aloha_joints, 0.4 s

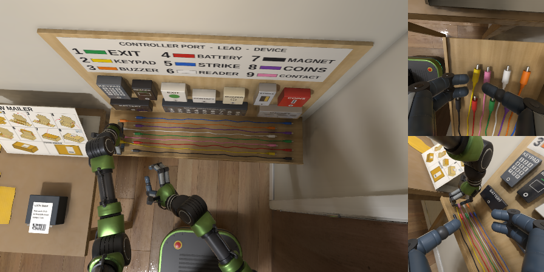R joints -40 -1 102 33 -59 19, 498 190 171, 75 63 -21, 57 -45 69, 48, tips 0 -33 129, 12 32 131, -12 32 131. L joints 15 18 75 14 -54 158, 632 349 21, 0 0 -100, 100 -4 0, 19, tips 0 18 128, 12 -19 131, -12 -18 131. Torso joints 691. Base. Camera 394 -37 1268, 22 3 -98, 5 -100 -2
[0.266, 0.313, 1.303, 0.240, -0.950, 2.759, 0.15, 0.000, 0.018, 0.128, 0.012, -0.019, 0.131, -0.012, -0.018, 0.131, -0.690, -0.018, 1.786, 0.571, -1.021, 0.327, 0.38, 0.000, -0.033, 0.129, 0.012, 0.032, 0.131, -0.012, 0.032, 0.131, 0.691, 0.000, 0.000, 0.000]

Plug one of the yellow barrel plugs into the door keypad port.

[0.249, 0.305, 1.415, 0.182, -1.038, 2.857, 0.19, 0.000, 0.021, 0.129, 0.012, -0.021, 0.131, -0.012, -0.020, 0.131, -0.689, -0.018, 1.785, 0.571, -1.021, 0.327, 0.38, 0.000, -0.033, 0.129, 0.012, 0.032, 0.131, -0.012, 0.032, 0.131, 0.691, 0.000, 0.000, 0.000]
